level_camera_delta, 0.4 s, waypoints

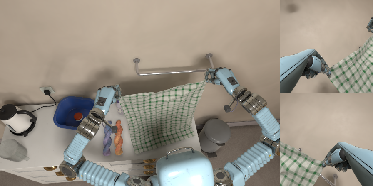R 310 817 568, -31 89 32, -30 -41 86, 0, tips 19 83 125, 19 94 128, 6 69 79, -10 65 58, -22 62 51. L -118 829 489, 27 89 36, -18 41 -89, 0, tips 17 -79 126, 18 -94 128, 7 -71 80, -9 -65 57, -22 -62 51. Camera 2232, -2 86 52, 100 2 0

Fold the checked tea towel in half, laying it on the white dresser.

R498500500500500500501t499518491i504477490m501499496r500500500l501500500 L499500501500500500500t501481492i504521491m501501496r500500500l500500500
